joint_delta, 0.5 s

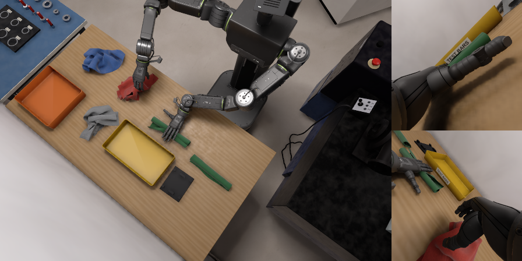R joints 117 80 -120 107 -99 50 -159, 516 -380 934, 0 0 -100, 99 17 0, 59, tips 13 4 104, 18 74 105, 4 75 106, -10 75 102, -23 76 91. L joints 71 -12 -103 55 14 -66 97, 623 -146 791, 41 1 -91, -91 0 -41, 81, tips 103 -3 28, 23 -123 78, 4 -129 85, -15 -122 81, -34 -106 68. Torso joints 649. Base. Camera 874 176 2095, -24 -16 -96, -55 84 0

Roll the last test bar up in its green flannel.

R500498500497502500499501t499500500i500501500r500500500l500501500 L485488519450492536481500t500500500i500501501m499500501r500501501l500502502 B500500500
